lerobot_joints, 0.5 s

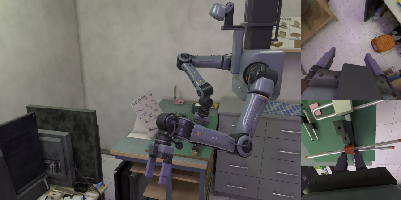R joints 96 3 -123 125 -67 -21 134, 294 -47 130, 19 -5 -98, -95 24 -19, 25. L joints 21 29 16 90 10 -98 -3, 524 622 243, 21 42 -88, 53 -81 -27, 94. Torso joints 536. Base. Camera 473 1400 769, 8 -96 -28, -100 -8 -2
{"right_j1.pos": 95.8, "right_j2.pos": 2.5, "right_j3.pos": -122.7, "right_j4.pos": 125.2, "right_j5.pos": -67.5, "right_j6.pos": -21.1, "right_j7.pos": 134.2, "right_grip.pos": 27, "left_j1.pos": 21.2, "left_j2.pos": 29.0, "left_j3.pos": 16.4, "left_j4.pos": 90.0, "left_j5.pos": 10.0, "left_j6.pos": -98.1, "left_j7.pos": -3.1, "left_grip.pos": 100, "t1.pos": 536.3, "forward.pos": 0.0, "left.pos": 0.0, "turn_left.pos": 0.0}

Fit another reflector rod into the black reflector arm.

{"right_j1.pos": 95.2, "right_j2.pos": 2.9, "right_j3.pos": -123.3, "right_j4.pos": 125.0, "right_j5.pos": -67.1, "right_j6.pos": -22.0, "right_j7.pos": 133.8, "right_grip.pos": 0, "left_j1.pos": 21.2, "left_j2.pos": 28.9, "left_j3.pos": 16.5, "left_j4.pos": 90.0, "left_j5.pos": 10.0, "left_j6.pos": -98.1, "left_j7.pos": -3.1, "left_grip.pos": 100, "t1.pos": 536.3, "forward.pos": 0.0, "left.pos": 0.1, "turn_left.pos": 0.0}
